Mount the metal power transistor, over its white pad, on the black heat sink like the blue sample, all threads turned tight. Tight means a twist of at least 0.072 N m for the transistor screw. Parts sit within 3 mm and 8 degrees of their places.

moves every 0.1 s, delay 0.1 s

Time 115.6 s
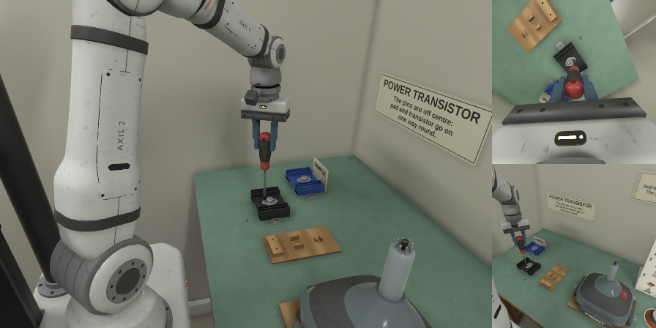C528 R510584429500600500405500531031e461491358

R500499500
R500496500500496500500
R500496500500476500500
R500498500500454501500
R501499500500444501500
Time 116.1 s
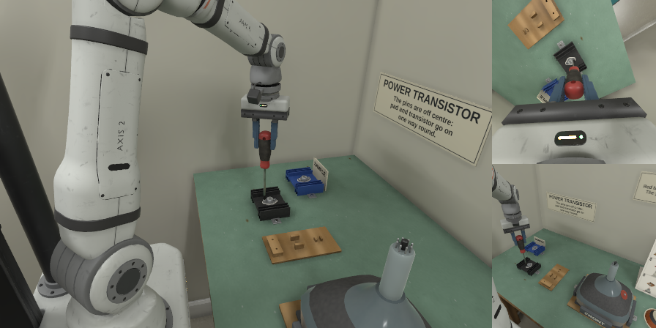C528 R510583429500600500401500517031e461491357

R501499500500442501500
R500499500500442500500
R500500501500442500500
R500500501500442501500
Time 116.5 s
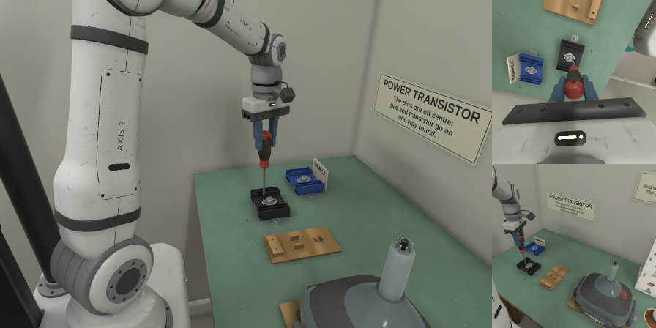C528 R510583429500600500423500437031e461491357

R500500501500442501500
R500500501500442501500
R500499500500442500500
R500499500500442500500
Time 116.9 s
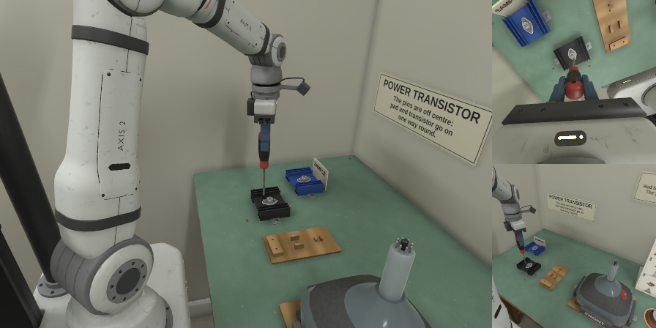C528 R510583430500600500498500400031e461491358

R499500500500442500500
R499500501499442501500
R500499501499442501500
R500499500500442500500
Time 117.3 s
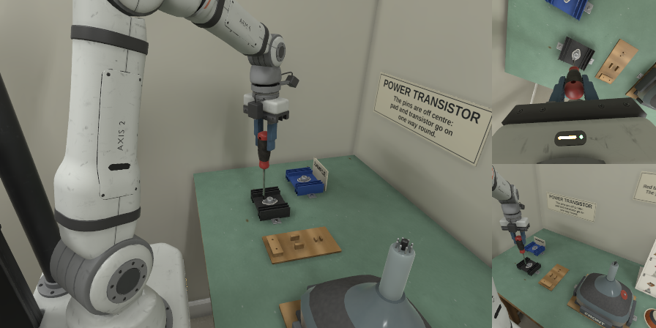C528 R510583430500600500575500434031e461491358

R499500499500442500500
R499500500500442501500
R499500500500442501500
R499500499500442500500
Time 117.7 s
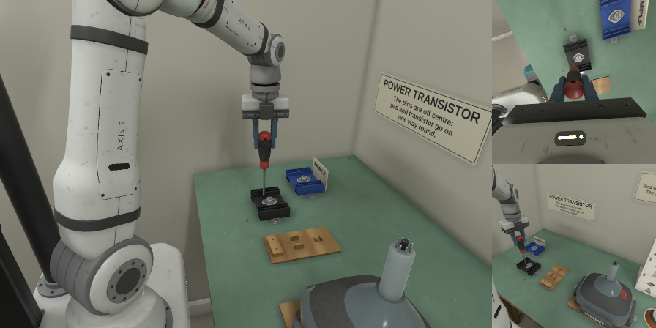C528 R509583430500600500599500515031e461491358

R499499499500442500500
R500499500500442500500
R500500499500446501500
R500502499500466500500
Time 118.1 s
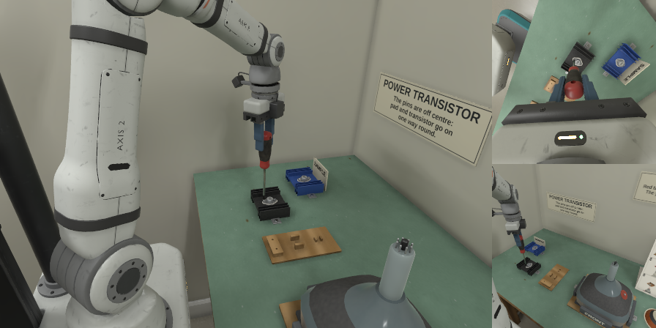C528 R509583430500600500552500585031e461491357

R500504500500492500500
R500503500500522500500
R500501500500546500500
R500501500500556500500
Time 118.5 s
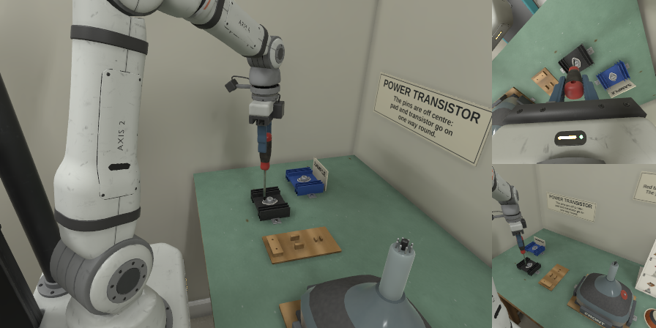C528 R509584430500600500538500592031e461491358

R500501501500558500500
R500501501500558500500
R500501500500558500500
R500501500500558500500
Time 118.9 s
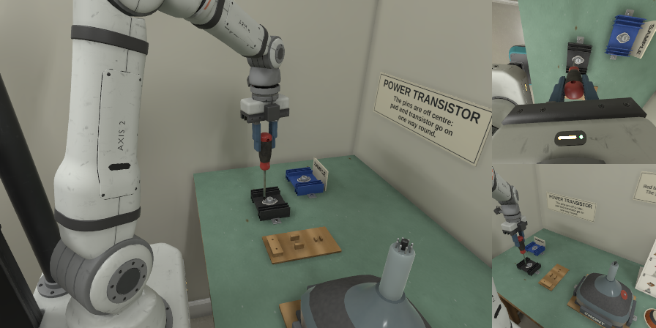C528 R510584430501600500595499532031e461491358

R500501500500558500500
R500501500500558500500
R500501500500558501500
R500501499501558501500
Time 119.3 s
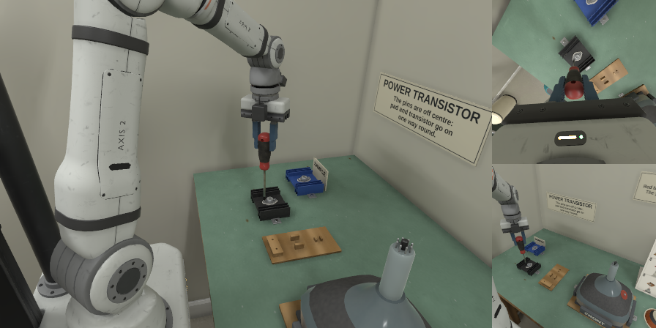C528 R510584430501600500585499448031e461491358

R500501499501558500500
R500501500500558500500
R500501500500558501500
R500501499501558500500
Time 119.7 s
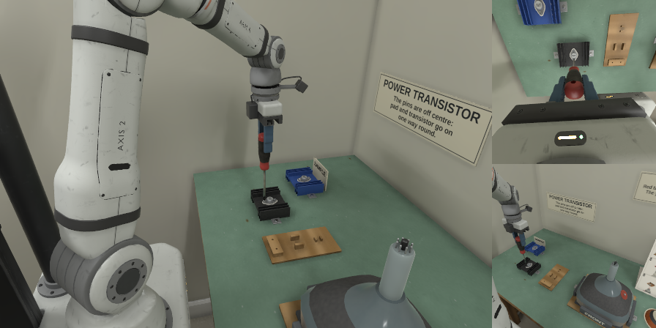C528 R510584430501600500515500401031e461491358

R499501499501558500500
R499501500500558500500
R499501500500558500500
R499501499501558500500
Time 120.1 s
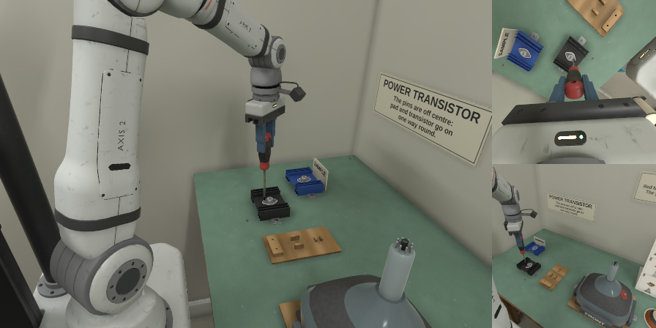C528 R510584430500600500434500425031e461491358

R499501499501558500500
R499501500500558500500
R499501500500554500500
R499501500500534500500
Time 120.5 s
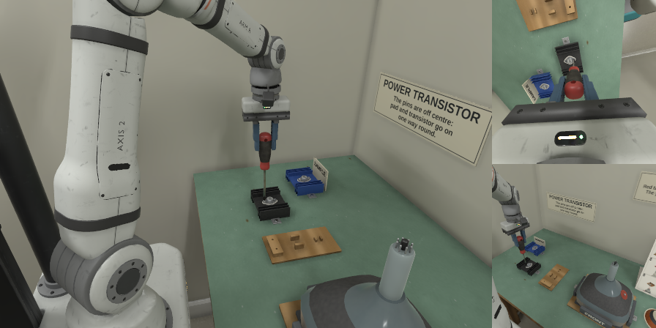C528 R510584429500600500400500502031e461491358

hold
R500501500
hold
hold
R500499500500500500500
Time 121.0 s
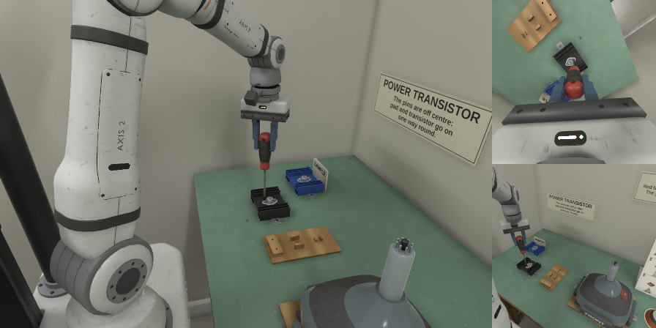C528 R510584429500600500405500531031e461491358

R500497500500496500500
R500497500500475501500
R501498500500454501500
R501499500500444500500
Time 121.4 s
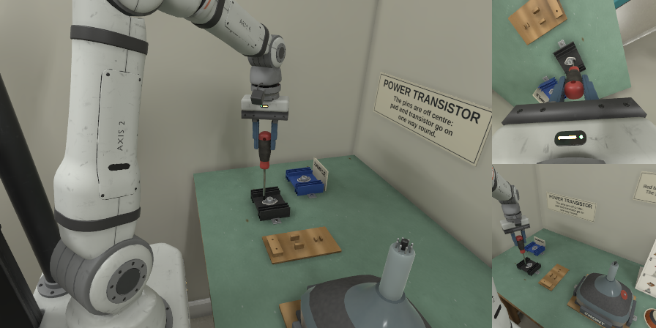C528 R510584429500600500400500507031e461491357

R501499500500442500500
R500499500500442501500
R501500501500443501500
R500500501500442501500
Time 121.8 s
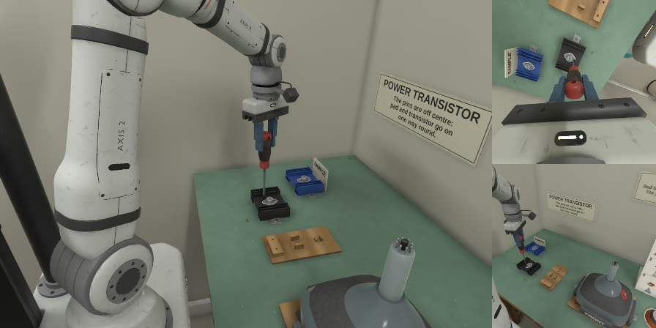C528 R510584429500600500430500429031e461491358

R500499501500442500500
R500499501500442500500
R500500500500442501500
R500500500500442501500
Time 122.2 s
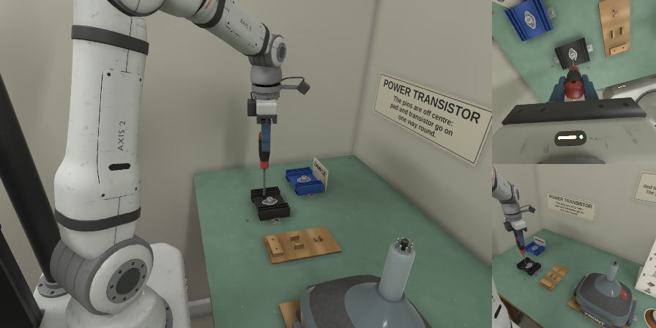C528 R510583430500600500509500400031e461491358

R500499501500442500500
R499499501500442500500
R499500500500442500500
R499500500499442500500
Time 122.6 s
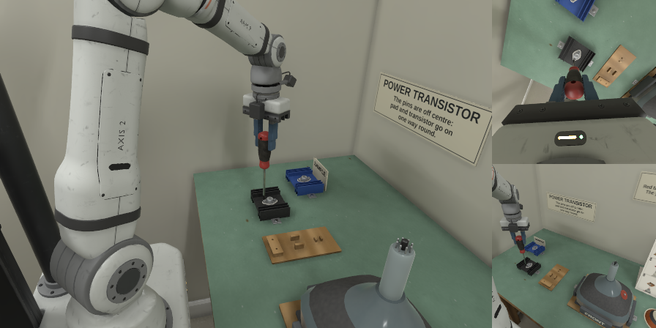C528 R510583430500600500582500443031e461491358

R499499500499442500500
R499499500500442501500
R499500499500442501500
R499500499500442500500
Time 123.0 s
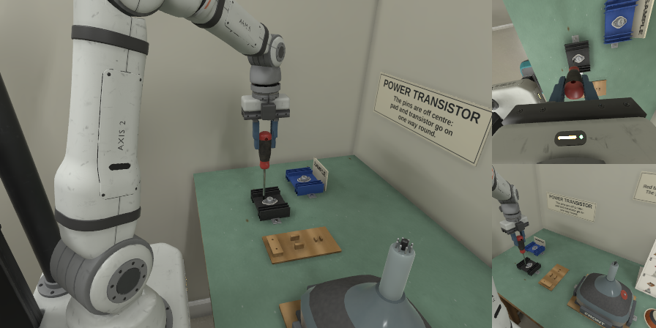C528 R510583430500600500597500526031e461491358

R499500500500442500500
R500499499500442501500
R500500499500446501500
R500502500500466500500
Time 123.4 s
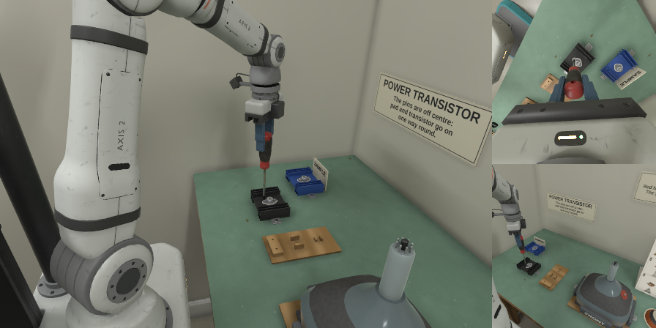C528 R509583430500600500543500590031e461491358

R500504500500492500500
R500503500500522500500
R500501500500546500500
R500501500500557500500
